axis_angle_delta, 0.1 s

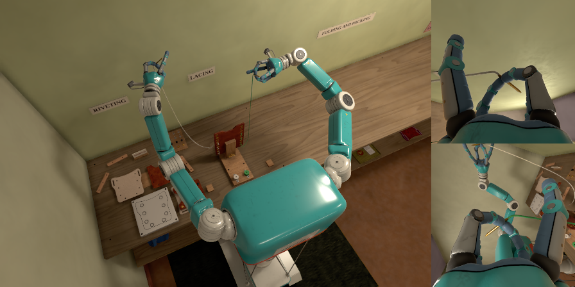R 528 -144 529, 0 100 -9, -53 -7 -84, 0, tips 0 -6 111, 79 0 120, 0 7 112, -79 0 121. L 668 245 636, 92 -39 9, 21 65 73, 0, tips 0 6 111, 79 0 120, 0 -7 111, -80 0 120. Base. Camera -244 330 1379, 51 -17 -84, -40 -92 -5

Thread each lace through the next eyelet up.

right position: 0.0 0.0 0.0; thumb: 0.0 0.3 -0.3; index: 0.1 0.0 0.0; middle: 0.0 -0.6 -0.4; ring: 0.0 0.0 0.0
left position: 0.1 1.6 1.6; rotation: -0.28 -0.63 0.72 9.1; thumb: 0.0 -0.3 -0.2; index: 0.1 0.0 0.0; middle: 0.0 0.6 -0.4; ring: 0.0 0.0 0.0
base: 0.0 0.0 0.0
